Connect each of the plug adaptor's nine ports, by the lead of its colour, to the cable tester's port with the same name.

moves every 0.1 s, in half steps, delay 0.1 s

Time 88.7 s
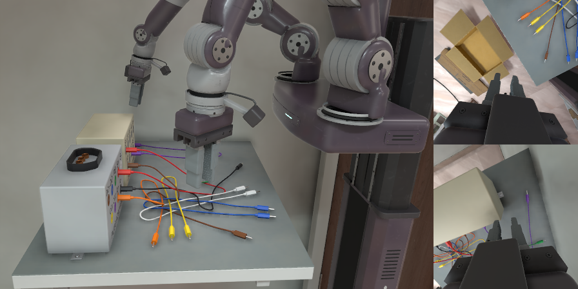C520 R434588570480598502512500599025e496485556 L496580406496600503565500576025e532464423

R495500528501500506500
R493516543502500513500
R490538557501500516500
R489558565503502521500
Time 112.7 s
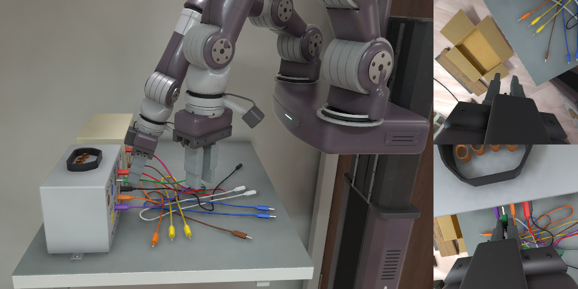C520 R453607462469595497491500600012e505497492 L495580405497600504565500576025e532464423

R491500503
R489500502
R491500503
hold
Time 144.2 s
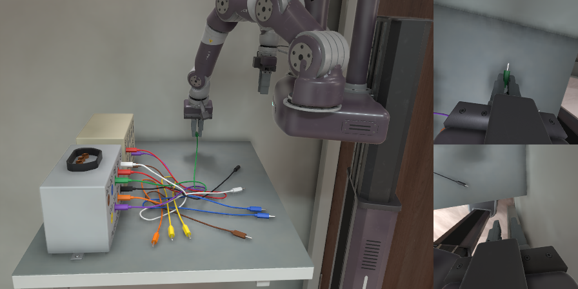C520 R544580597496600499488500599025e560456579 L485613576493595530598500522012e513500526

L467470471492432497500
L465478474494432497500
L465484474496432498500
L465490474498432500500
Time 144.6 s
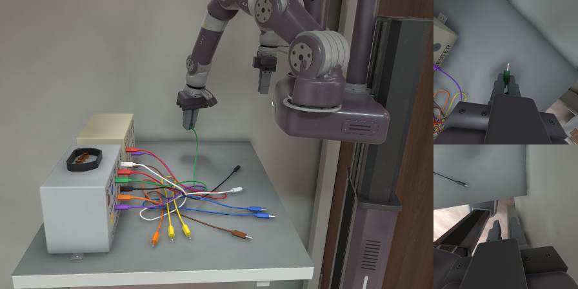C520 R544580597496600499488500599025e560456579 L477607571484597519575500566012e513496525

L465494474500432500500
L463496472502430502500
L459500470503432506500
L452506469501432510500
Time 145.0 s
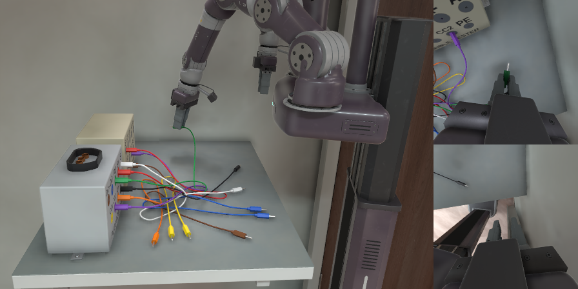C520 R544580597496600499488500599025e560456579 L469607565476597509534500594012e512498524

L446514465501436512500
L438524464502452516500
L432532467500470518500
L441536474499486514500
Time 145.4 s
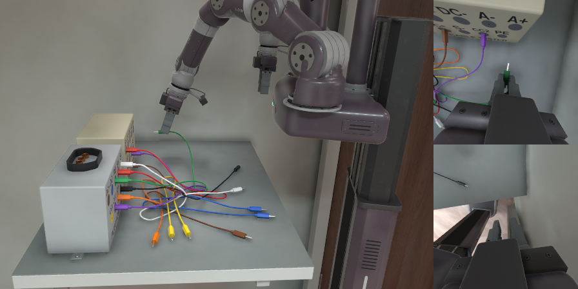C520 R544580597496600499488500599025e560456579 L456611558466594498494500600012e507506524

L454534481501496510500
L471526489501500506500
L483518494
L492508497
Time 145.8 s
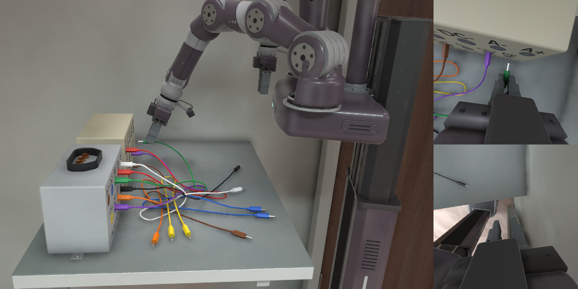C520 R544580597496600499488500599025e560456579 L448617555461592496490500600012e504512523

hold
hold
hold
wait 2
L502508498
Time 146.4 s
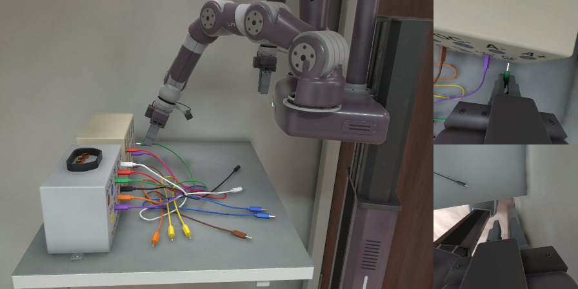C520 R544580597496600499488500599025e560456579 L446618555460592496491500600012e503514523

L500518498
L496518498500498502500
L492508497
L492502497
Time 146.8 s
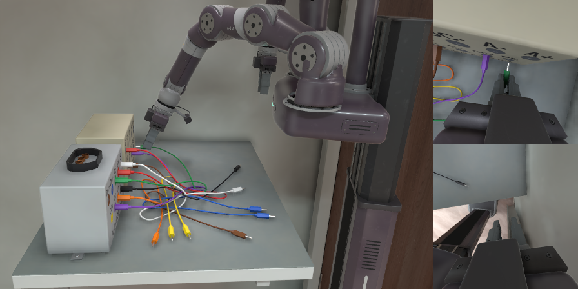C520 R544580597496600499488500599025e560456579 L445622555460591496490500599012e503518524

L494500497
L496498498
L494496499
L494498497
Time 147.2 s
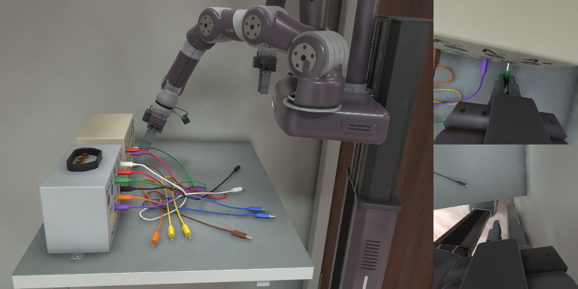C520 R544580597496600499488500599025e560456579 L444622555460592496490500599012e502519523

L490496497
L488496497
L486496497
hold
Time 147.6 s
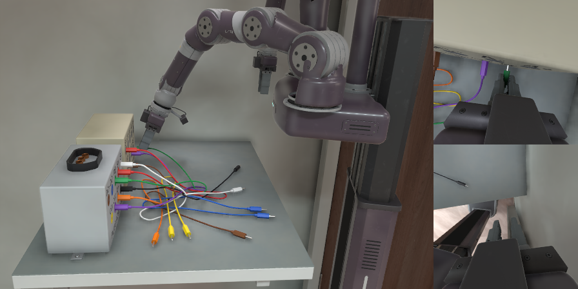C520 R544580597496600499488500599025e560456579 L442622554460592496490500599012e501520523

hold
hold
L494496499
L488494497
L484494498
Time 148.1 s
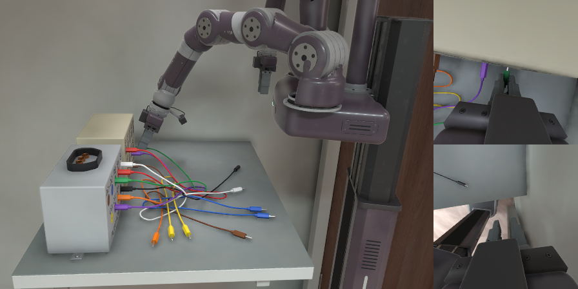C520 R544580597496600499488500599025e560456579 L441622554460592496490500599012e500520522

L479494496500500504500
L477494496501500506500
L476492497
L474490497501500506500
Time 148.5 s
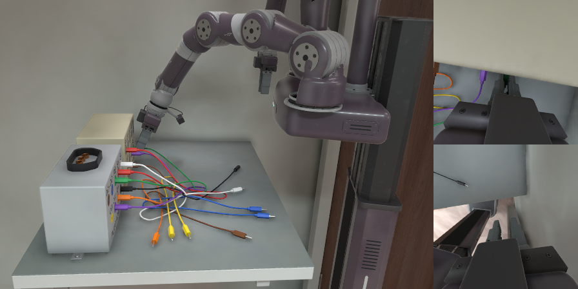C520 R545580597495600499488500599025e560456579 L440622554461592496490500600012e499521522

L470490497501500508500
L468490497
hold
hold
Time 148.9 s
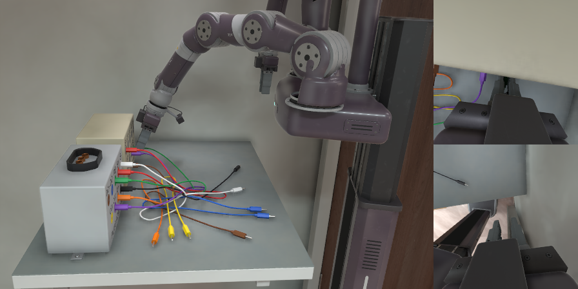C520 R546580597495600499488500599025e560456579 L440622554461592496490500600012e499522522

hold
L464492498
L460492498501498510500
L458492498
hold
